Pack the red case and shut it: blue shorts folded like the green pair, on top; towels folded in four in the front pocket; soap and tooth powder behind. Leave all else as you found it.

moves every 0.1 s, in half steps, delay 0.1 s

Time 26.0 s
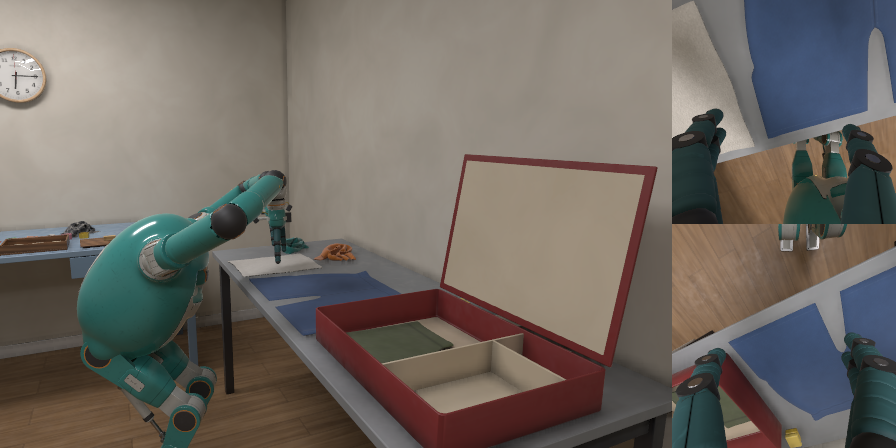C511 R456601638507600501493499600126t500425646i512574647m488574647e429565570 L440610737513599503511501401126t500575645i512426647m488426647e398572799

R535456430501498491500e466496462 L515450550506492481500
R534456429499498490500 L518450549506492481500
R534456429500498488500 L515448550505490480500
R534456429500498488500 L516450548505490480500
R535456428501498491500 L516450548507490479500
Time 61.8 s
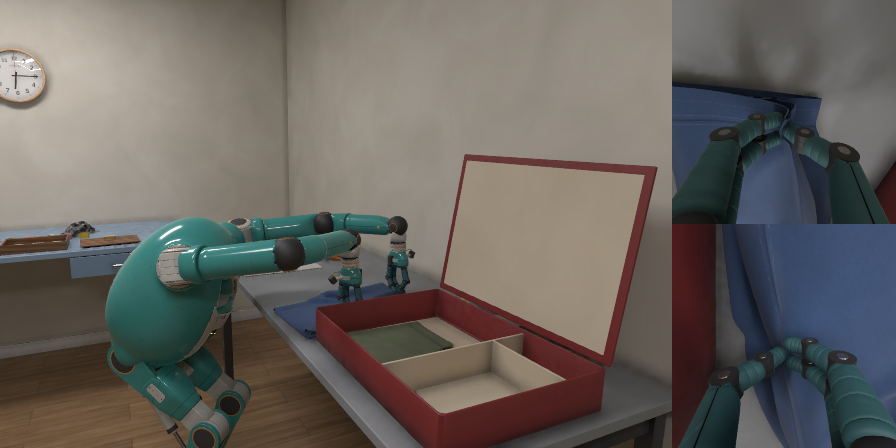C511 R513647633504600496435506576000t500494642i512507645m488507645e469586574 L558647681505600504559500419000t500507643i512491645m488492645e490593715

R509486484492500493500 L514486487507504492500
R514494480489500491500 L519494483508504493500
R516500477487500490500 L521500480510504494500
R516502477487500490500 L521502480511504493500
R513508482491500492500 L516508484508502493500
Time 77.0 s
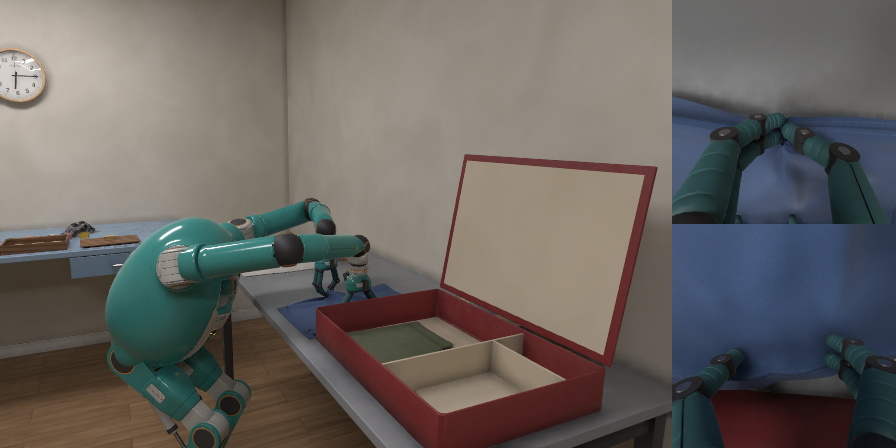C511 R519652630501600501583499556088t500447645i512553646m488553646e468585574 L491650677501600500582499558000t500506642i512493644m488491645e475585751

L491500516500506500500
L489502515
Rt500498500 L491502511502502501500
Lt500482490
Lt500483490i500509496m500518492
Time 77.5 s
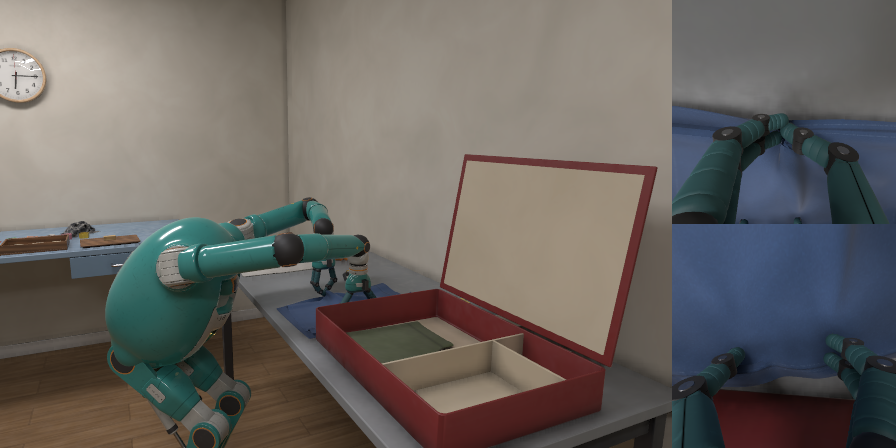C511 R519652631501600501583499556089t500447645i512553646m488553647e468585575 L489650680501600499584500555000t500505641i512499641m488491645e473585753

hold
Rt500497500
Lt500483490
hold
R501508494 L502502501
L504504498i500509495m500519491
Rt500497500i500500501 L505504496
R500508496 L506502494
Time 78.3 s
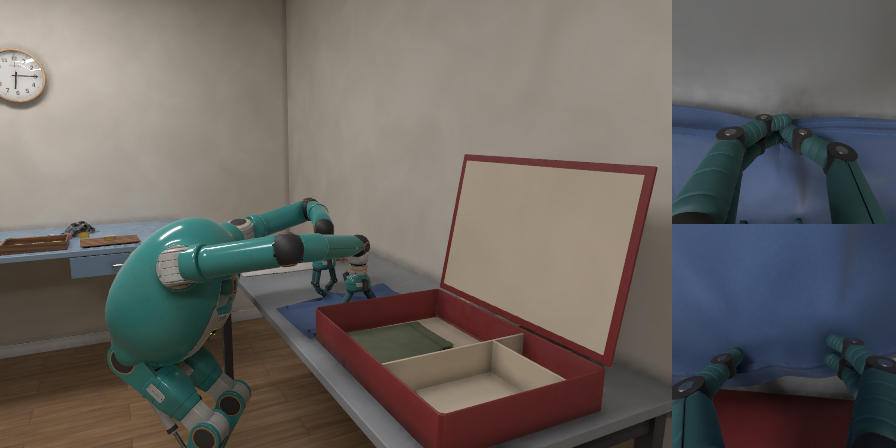C511 R519652630501600501583499556090t500446646i512554647m488553647e468585575 L490651679500600500584500555000t500504642i512500642m488491645e473585752

hold
L501502498
Ri500499500
Rt500504500i500498500m500497500
Rt500515500i500490500m500489500
Rt500525499i500482500m500481500
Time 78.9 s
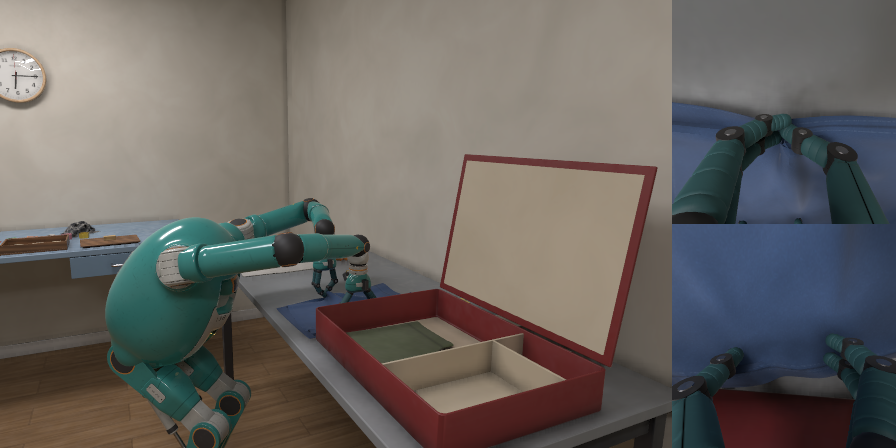C511 R519652630501600501583499556085t500449646i512552647m488551647e468585575 L490651679500600500584500555000t500504642i512500642m488491645e474585751

Rt500525498i500481500m500481500
Rt500518497i500484499m500485499
Rt500513497i500484498m500485498
Rt500506499i500490499m500491499
Rt500493502i500501501m500503501
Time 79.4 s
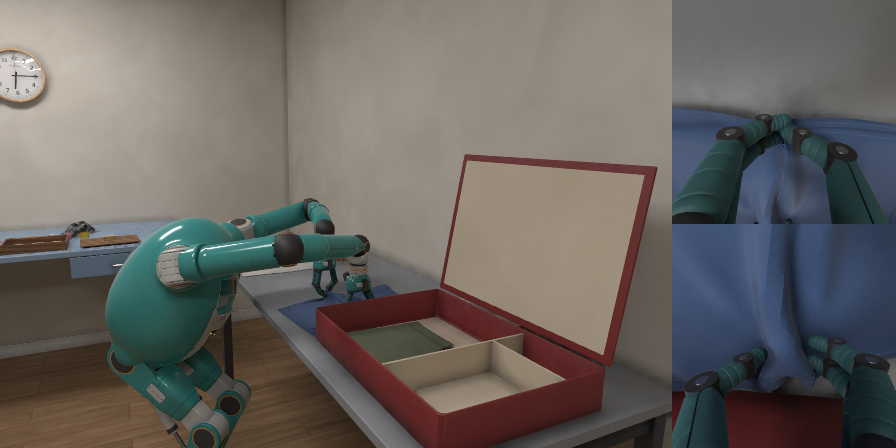C511 R519653630501600501583499556037t500475643i512531645m488528645e468585575 L490651679500600500584500555000t500504642i512500642m488491645e474585751

Rt500481503i500513502m500516502
Rt500478502i500516501m500519501
Rt500481500i500516500m500518500
Rt500486500i500512500m500514500
Rt500490499i500509500m500511499
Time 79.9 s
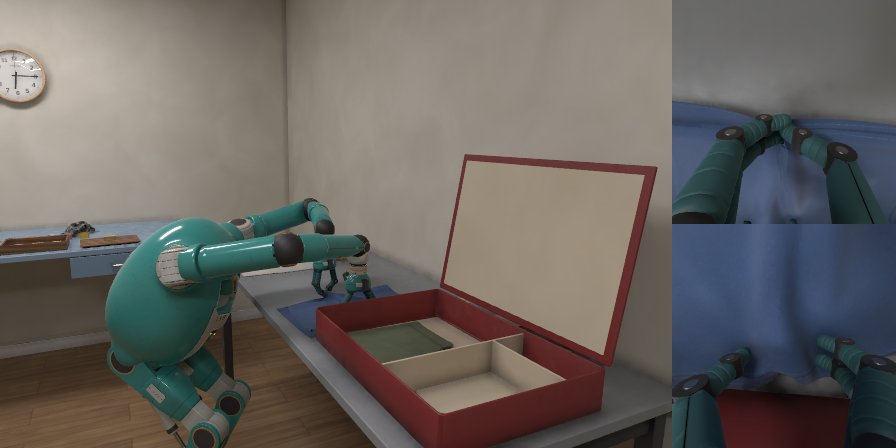C511 R519652630501600501583499556078t500451645i512547646m488546646e468585575 L490651678500600500584500555000t500504642i512500642m488491645e474585751

Rm500508500
Rt500505500i500496500m500497500
Rt500519500i500486500m500485500
Rt500529497i500478499m500476499
Rt500530495i500476498m500476498
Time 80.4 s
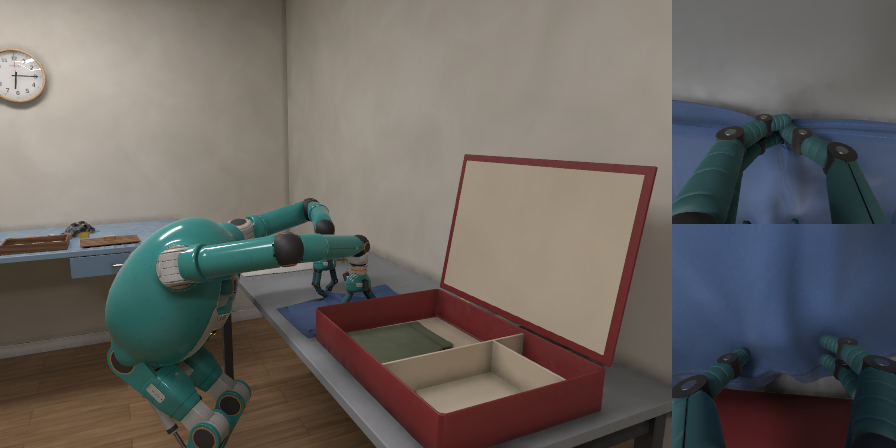C511 R519652630501600501583499556059t500463645i512540646m488539646e468585575 L490651678500600500584500555000t500504642i512500642m488491645e474585751

Rt500525494i500478497m500478497
Rt500513497i500484498m500485498
Rt500504500i500492499m500493499
Rt500490504i500506502m500506502
Rt500478505i500517503m500518503
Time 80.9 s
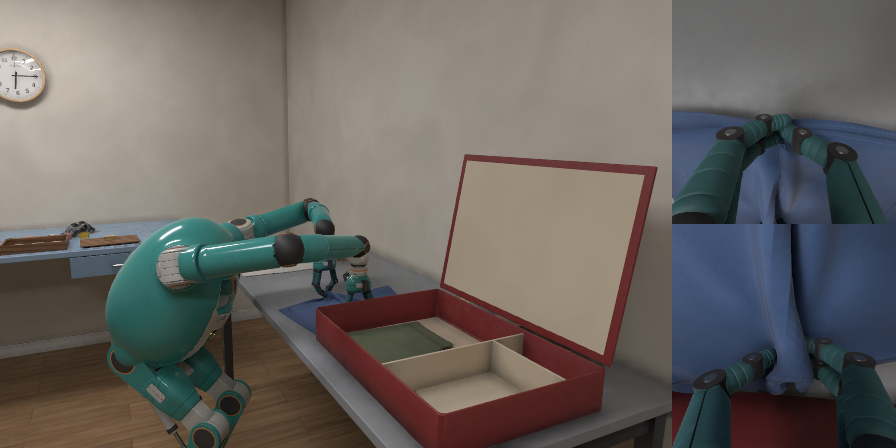C511 R519653630501600500583499556021t500482642i512520644m488520644e469585575 L490651679500600500584500555000t500504642i512500642m488491645e474585751

Rt500476504i500520503m500521503
Rt500479502i500520502m500520502
Rt500485500i500516501m500516501
Rt500489500i500513501m500512500
hold
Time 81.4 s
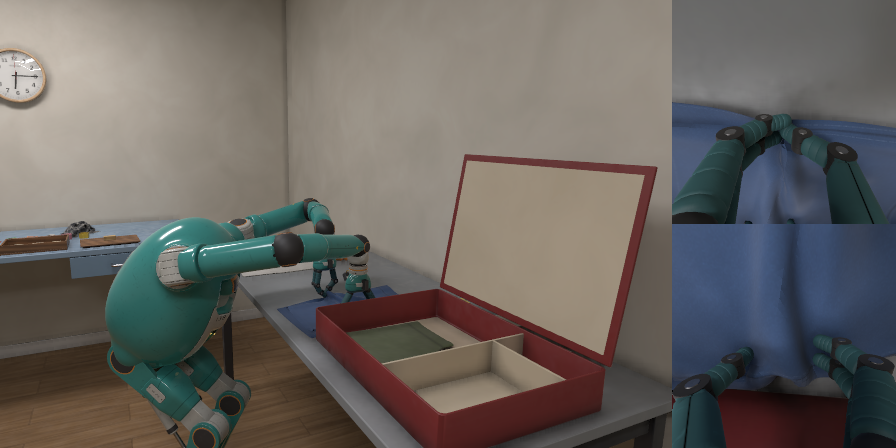C511 R519652630501600501583499556071t500454645i512543646m488543646e468585575 L490651678500600500584500555000t500504642i512500642m488491645e474585751

Rt500504500i500497500m500497500
Rt500519498i500485499m500485499
Rt500529495i500477497m500477497
Rt500530493i500475496m500475496
Rt500522494i500479496m500480496
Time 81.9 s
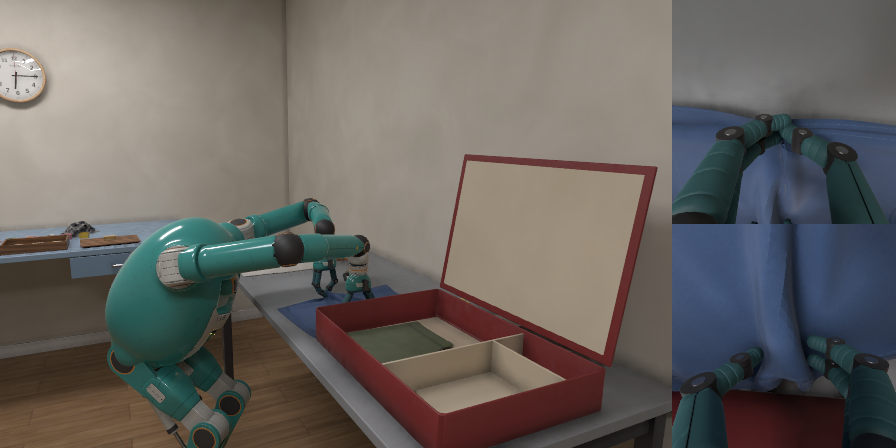C511 R519653630501600501583499556030t500479642i512525644m488525644e468585575 L490651679500600500584500555000t500504642i512500642m488491645e474585751

Rt500509499i500488499m500489499
Rt500501502i500496501m500496501
Rt500490504i500506503m500506503
Rt500482504i500515503m500515503
Rt500480504i500518503m500518503
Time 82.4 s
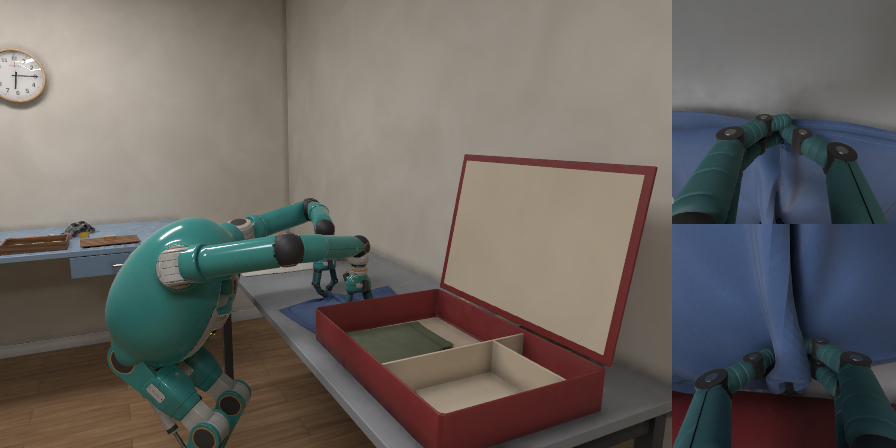C511 R519653630500600500583499556024t500478643i512520644m488520645e468585575 L490651678500600500584500555000t500504642i512500642m488491645e474585751

Rt500483502i500518502m500517502
Rt500487501i500515502m500514501
Rt500491501i500512502m500511501
Ri500510502m500508501
Rt500504500i500499501m500498501
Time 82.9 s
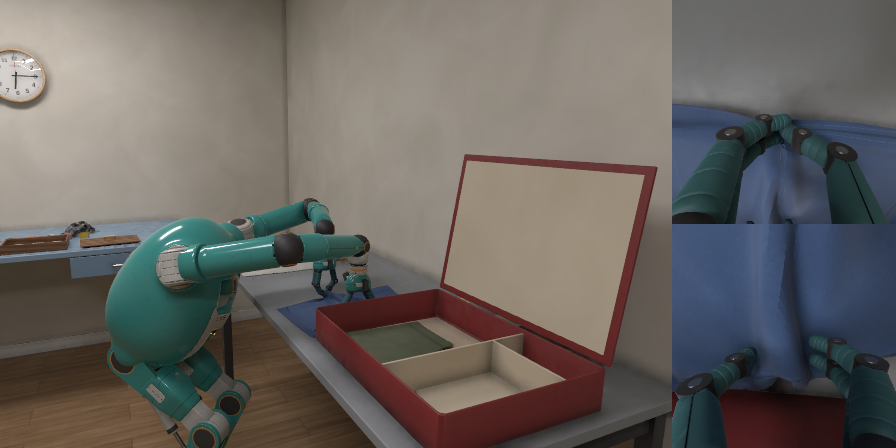C511 R519652630501600501583499556060t500460646i512536646m488538646e468585575 L490651678500600500584500555000t500504642i512500642m488491645e474585751

Rt500517497i500487498m500487498
Rt500527493i500479496m500478496
Rt500528491i500477494m500476494
Rt500519494i500482496m500482496
Rt500506500i500491500m500492500
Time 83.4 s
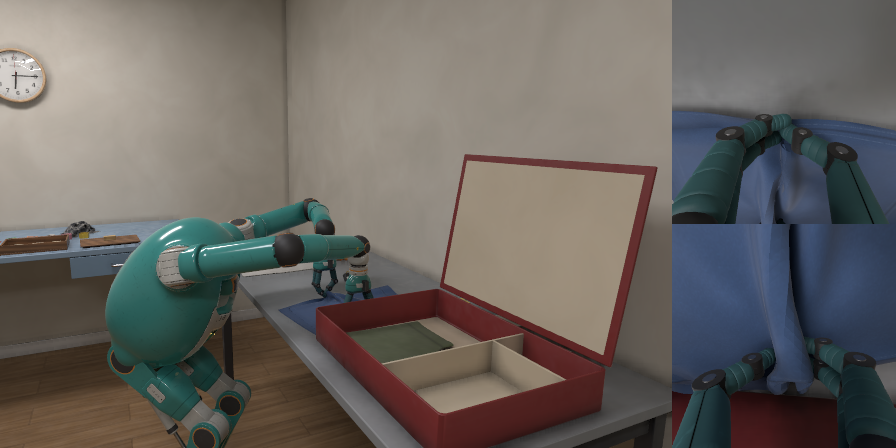C511 R519653630500600500583499556008t500489639i512514642m488515642e469585575 L490651679500600500584500555000t500504642i512500642m488491645e474585751

Rt500498503i500498502m500498502
Rt500497503i500501502m500500502
Rt500492503i500506502m500506502
Rt500486504i500513503m500512503
Rt500486503i500515503m500514502
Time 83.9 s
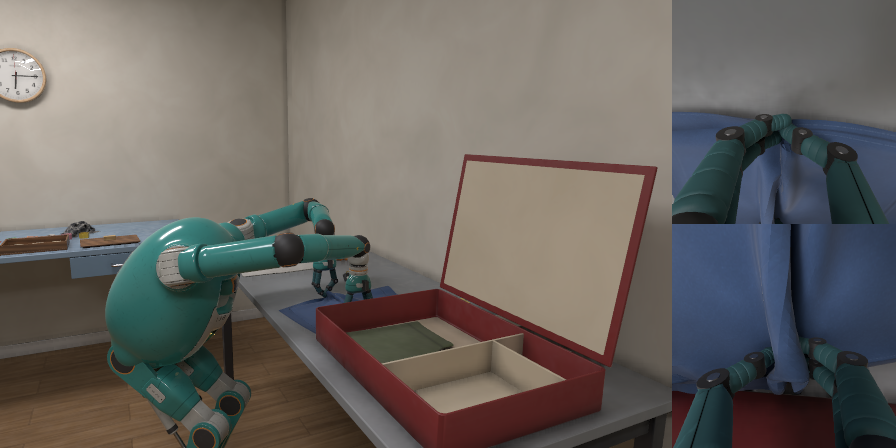C511 R519653630500600500583500556019t500481644i512516644m488518645e468585575 L490651678500600500584500555000t500504642i512500642m488491645e474585751

Rt500488502i500515503m500513502
Rt500491501i500513502m500511501
Rt500493501i500511502m500509501
Rt500495501i500510502m500507501
Rt500503500i500499501m500498501
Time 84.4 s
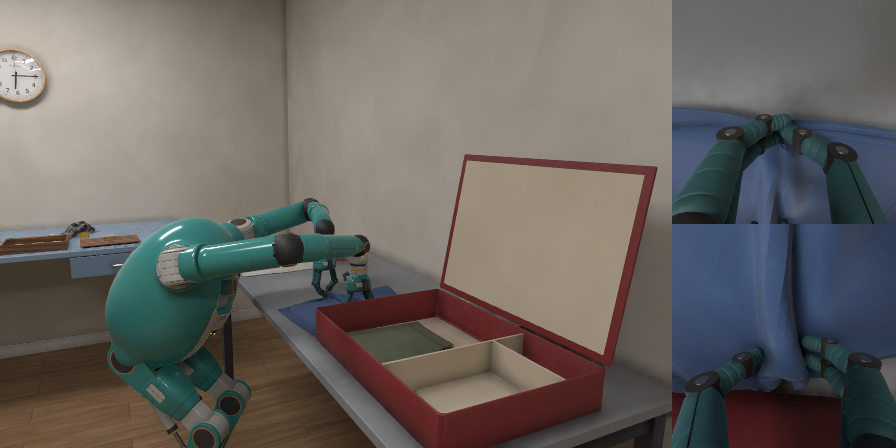C511 R519652630501600500583499556044t500468646i512529646m488531646e468585575 L490651678500600500584500555000t500504642i512500642m488491645e474585751

Rt500516496i500489498m500488498
Rt500526491i500481495m500480495
Rt500525490i500480494m500479494
Rt500515495i500486497
Rt500504501i500494500m500494500
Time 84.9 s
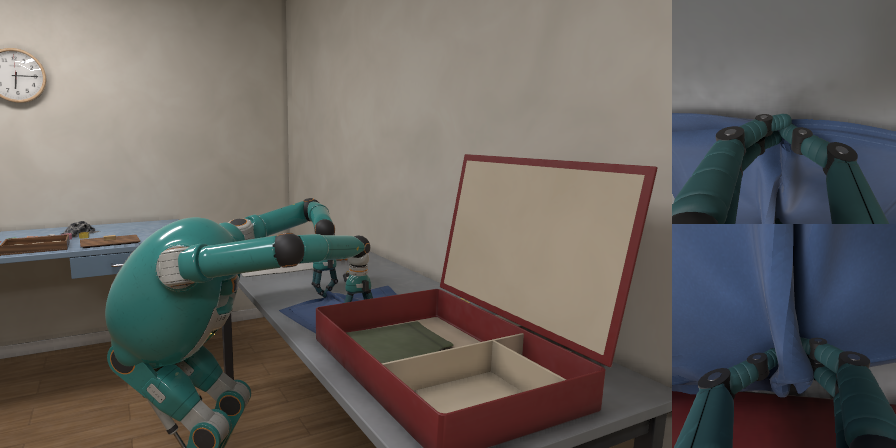C511 R519653630500600500583500556005t500490639i512513642m488514642e469585575 L490651679500600500584500555000t500504642i512500642m488491645e474585751

Rt500502501i500497500m500497500
Rt500496503i500502502m500501502
Rt500490504i500508503m500507503
Rt500488504i500509503m500509503
Rt500489503i500510503m500509503
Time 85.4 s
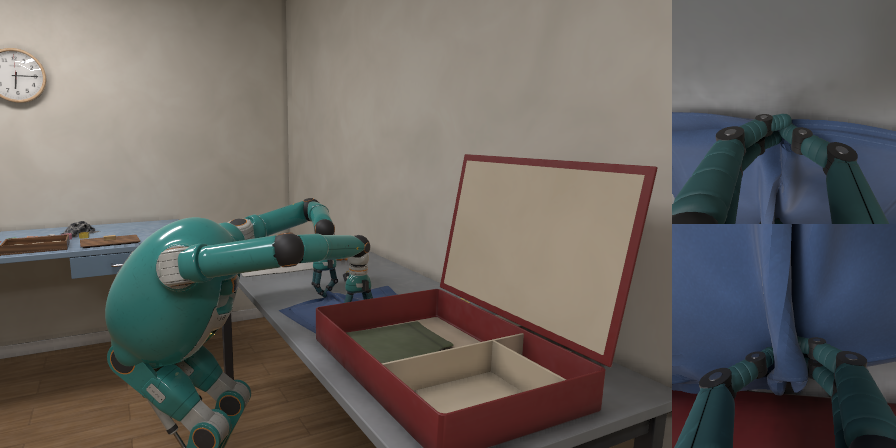C511 R519653630500600500583500556017t500482644i512516645m488517645e468585575 L490651678500600500584500555000t500504642i512500642m488491645e474585751

Rt500491502i500510503m500508502
Rt500493501i500509502m500507501
Rt500494501i500508502m500507501
Rt500503499i500500501m500499500
Rt500513496i500492498m500490498
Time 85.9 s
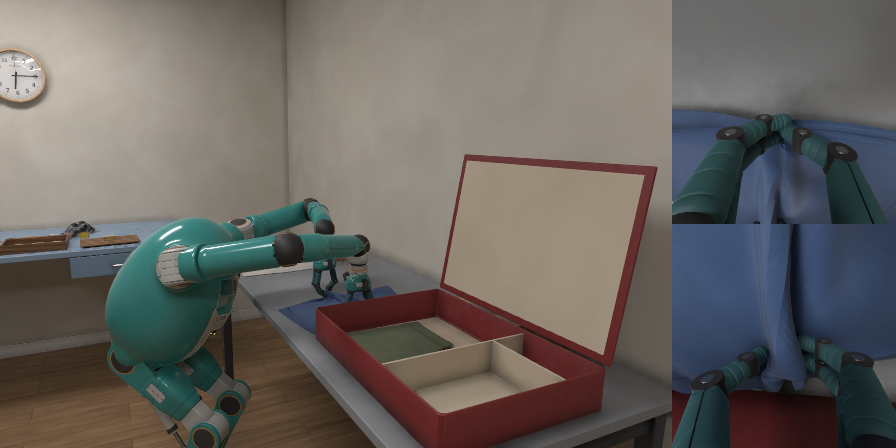C511 R519652630501600500583499556030t500475645i512521646m488523646e468585575 L490651678500600500584500555000t500504642i512500642m488491645e474585751

Rt500522492i500485495m500483495
Rt500524489i500482493m500481493
Rt500518492i500486495m500485494
Rt500511496i500491498m500490497
Rt500512495i500490497m500490497
Rt500512495
Rt500516492i500486495m500486495
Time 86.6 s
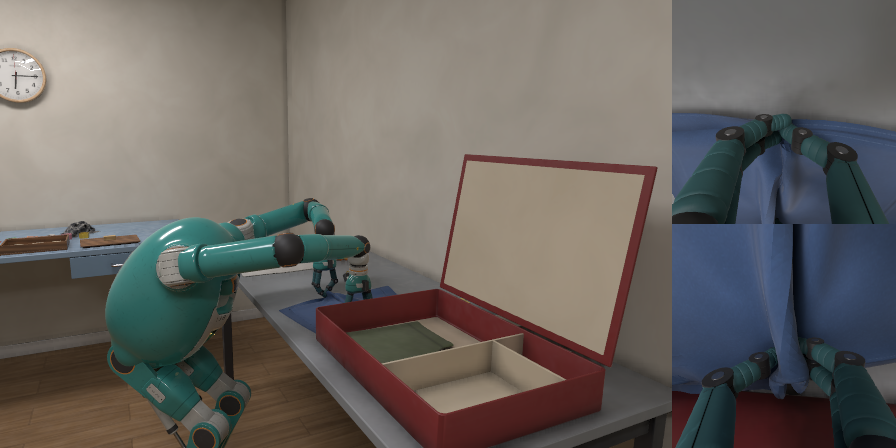C511 R519653630500600500583500556004t500490642i512511644m488511644e469585575 L490651679500600500584500555000t500504642i512500642m488491645e474585751

Rt500517492i500485495
Rt500518491m500485494
Ri500484494m500485494
Rm500484493
Rt500519490
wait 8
R498496499 L500488500500502500500
R498486499 L502476501
R500480500500502500500 L502470501
R500478500 L501470498500502500500e497482498
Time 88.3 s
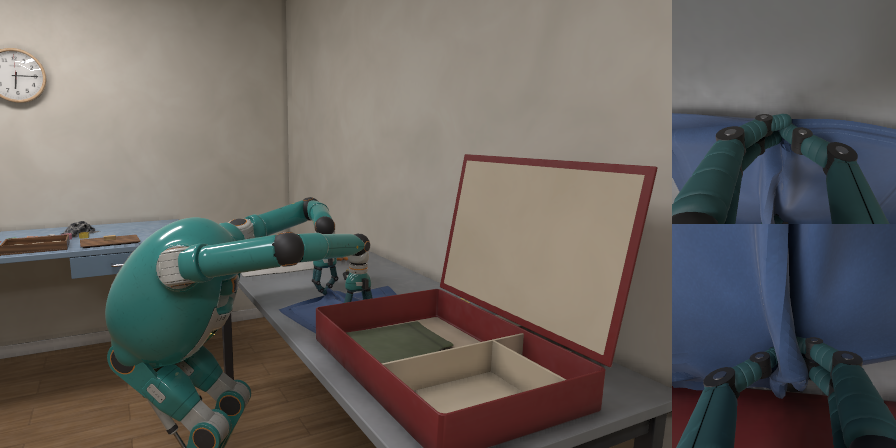C511 R518650630500600500583500556003t500490642i512511645m488511644e468584575 L491647679500600500584500554000t500504642i512500642m488491645e474584752

R499478502500502500500 L501472498
R499476502500502500500 L500470500
R499464502500504500500i500483493 L501460503500502500500
R496450502500506500500 L500448504500504500500
R494444503500506500500 L500442504500506500500
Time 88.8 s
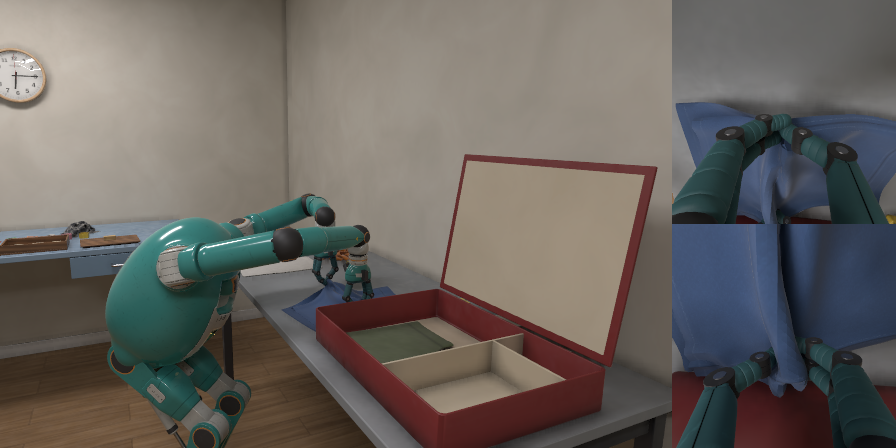C511 R518642631500600500585500553003t500490642i512511645m488510644e467580575 L491637679501600500585500552000t500504642i512500642m488491645e472580752

R495444504500506500500 L500442504
R496444502499506502500e491466511 L501442505500504500500
R496446502499506502500 L500442504500506500500
R496444502500506500500 L500442504
R496450502500506500500 L500446504502504501500
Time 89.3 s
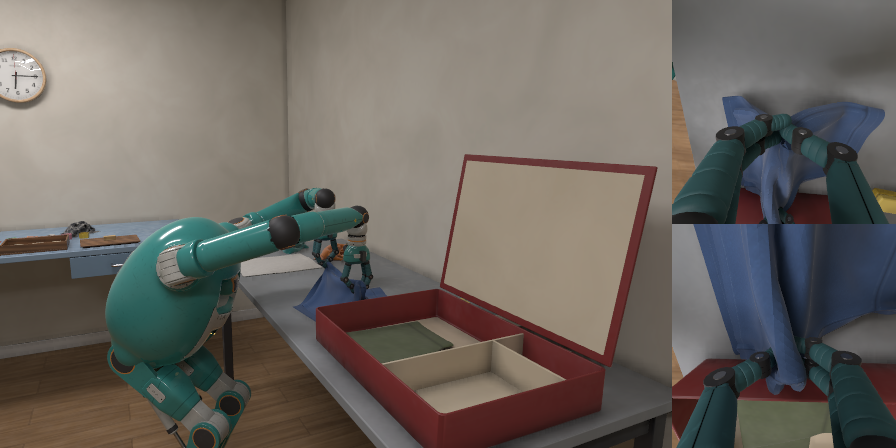C511 R517627631500600500587500548003t500490642i512511645m488510644e465572577 L491621680501600500587499548000t500504642i512500642m488491645e470575751

R497468501 L501466503
hold
L500500500
hold
R500500500
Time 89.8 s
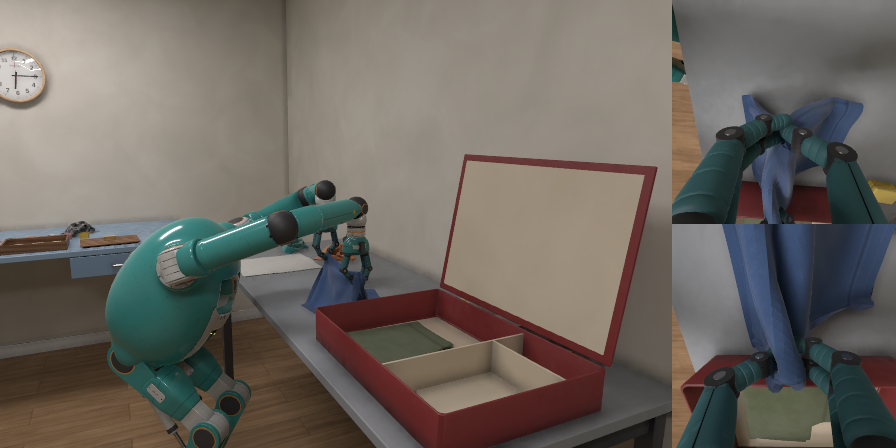C511 R516623632500600500588500547003t500490642i512511645m488510644e465570577 L491617680500600500588499547000t500504642i512500642m488491645e470573751

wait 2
R500476500 L500474500500502500500
R500452500500502500500 L502450501e494478494
R500440500 L501440503498502499500
R500442500500502500500 L501442503
R500442500 L502442501500502500500
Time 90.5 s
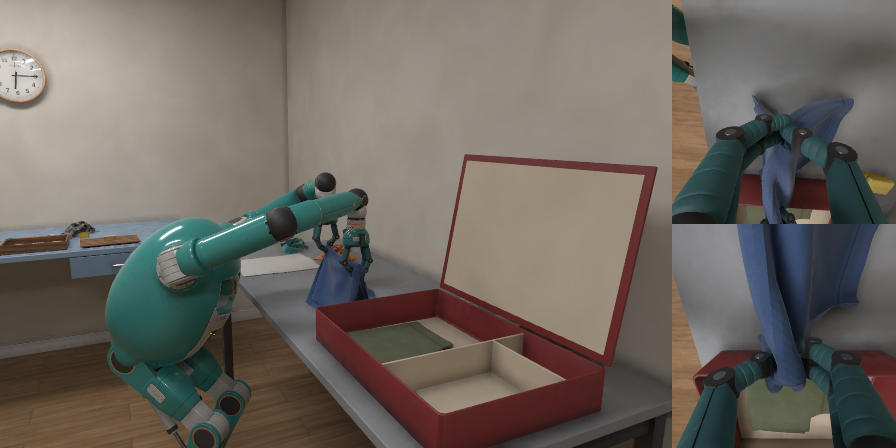C511 R516613632500600500589500546003t500490642i512511645m488510644e463566580 L492607681501600500589499546000t500504642i512500642m488491645e470569749

R501442498500502500500e489472519 L502442501
R501444498e489472524 L502442501500502500500
R500442500498502499500 L501442503500502500500
R500444500 L501444503502502501500
R500446500500502500500 L503446502500502500500
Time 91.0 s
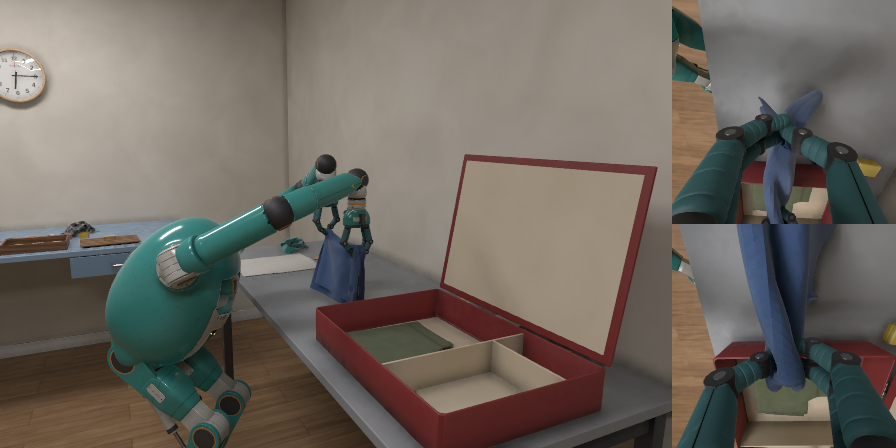C511 R516598632500600500589500545003t500490642i512511645m488510644e461560586 L492591681500600500589500545000t500504642i512500642m488491645e470564745

R500468500 L502466501500502500500
R500490500
hold
L500500500
R498498499 L500498500
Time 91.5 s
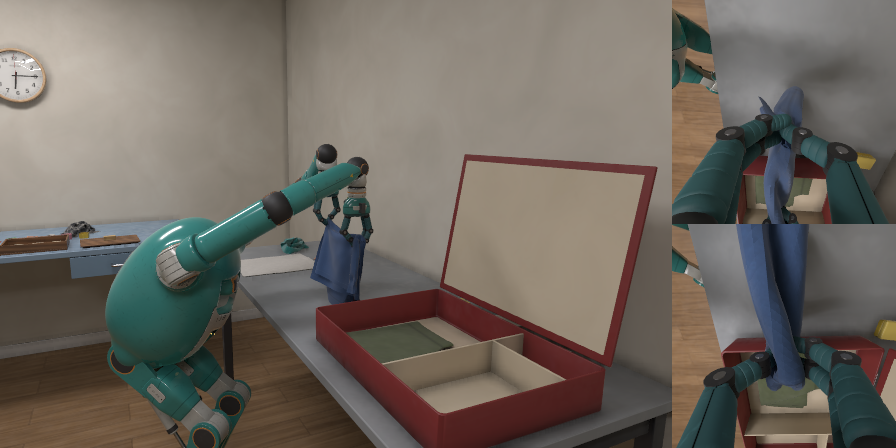C511 R516592632500600500590500544003t500490642i512511645m488510644e460559589 L493586681500600500590500544000t500504642i512500642m488491645e470562743

R498490499e504502500 L498490499e496488500
R500476500e508502502 L497476501e493476500
R500462500498500499500e509494508 L497462501499500497500e493462500
R497450501e505482512 L497452501e491454499
R497442501e499472518 L497442501e491448495
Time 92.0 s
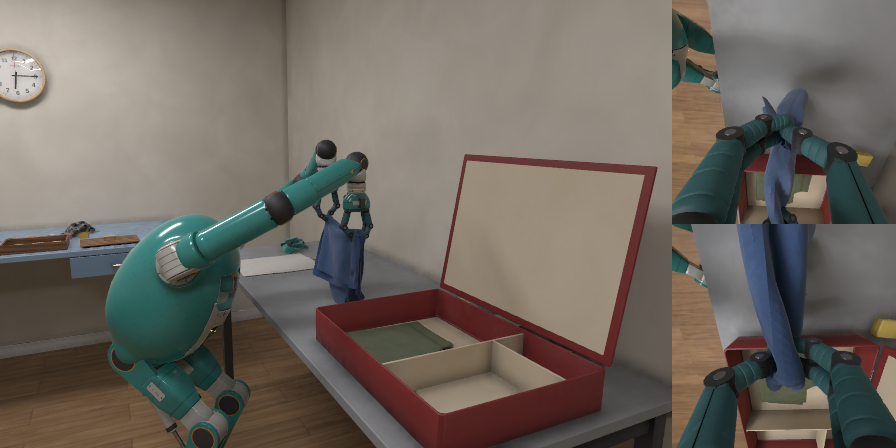C511 R516585632501600500590499544003t500490642i512511645m488510644e462557590 L492579681501600500590499544000t500504642i512500642m488491645e468555743

R498440499e494462519 L499440502e490446494
R500446500e490454517 L500444500e489446496
R500450500499500497500e489452515 L498450499e490450497
R500456500e490456510 L498458499e494458499
R498458499e489458512 L499458502501500498500e493460500
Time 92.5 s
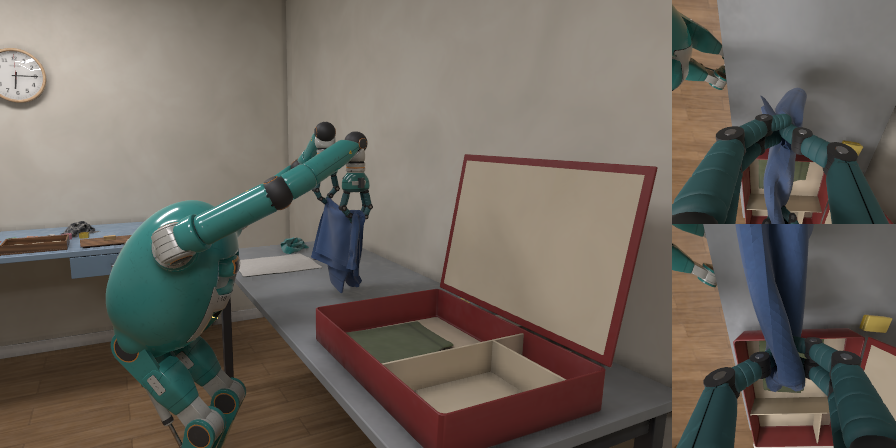C511 R516570632502600500590499544003t500490642i512511645m488510644e459545595 L492564681501600500590499544000t500504642i512500642m488491645e466541742

R500458500e487456518 L499456502e491458499
R499456502e485456526 L500456500e492456498
R500458500e482456531 L500460500e493458496
R503472499499500502500e482462531 L503470499499500502500e495468497
R504492498501502503500e486476529 L504488500e498478499
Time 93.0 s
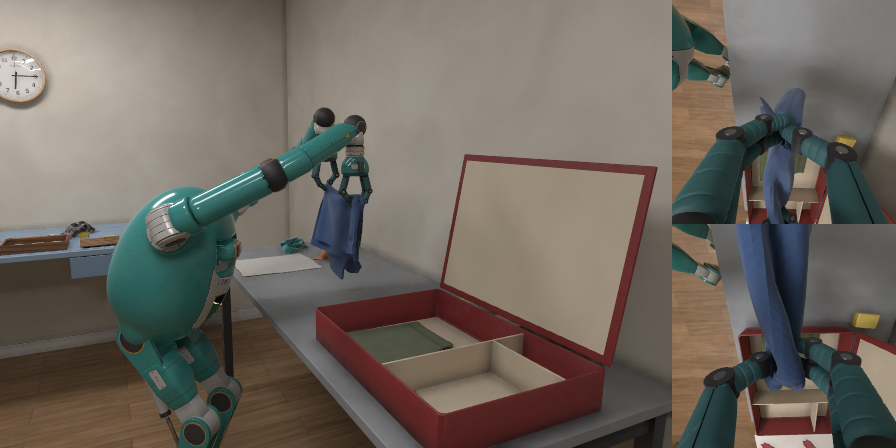C511 R516559632502600500590499544003t500490642i512511645m488510644e455534602 L492553681502600500590498544000t500504642i512500642m488491645e464530741

R505504499 L504500500501500503500
R504510498499500502500 L504506500
R501504498
hold
R497492501
